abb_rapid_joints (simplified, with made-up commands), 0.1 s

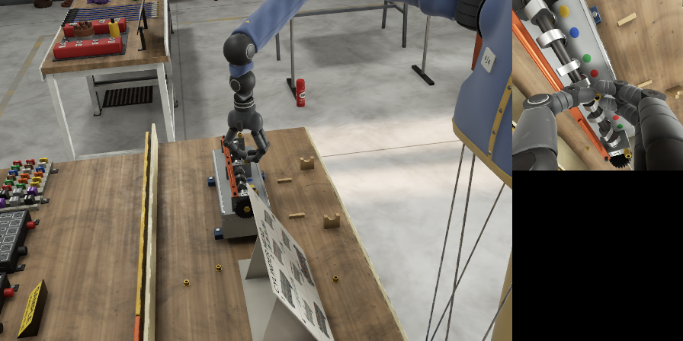R joints 97 60 -115 107 -71 -3 -15, 685 -450 172, 0 -1 -100, -86 50 -1, 1, tips 0 -15 159, 15 5 157, -15 13 161. Torso joints 874. Base. Camera 873 1090 1081, -12 -84 -52, -98 17 -5
MoveAbsJ [96.6,60.2,-115.2,106.6,-70.7,-3.3,-14.6], v10, fine, tool0;
g_MoveTo 1.1;
Set_thumb [0.0,-14.5,159.2];
Set_index [15.2,5.0,157.0];
Set_middle [-15.2,13.1,161.1];
Set_torso [874.0];
Set_base [0.0,0.0,0.0];

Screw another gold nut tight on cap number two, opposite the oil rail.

MoveAbsJ [95.1,60.6,-113.6,106.7,-71.0,-3.8,8.5], v80, fine, tool0;
g_MoveTo 0.0;
Set_thumb [0.0,-7.7,154.8];
Set_index [15.2,4.7,156.8];
Set_middle [-15.2,4.0,156.7];
Set_torso [877.4];
Set_base [0.0,-0.1,0.0];
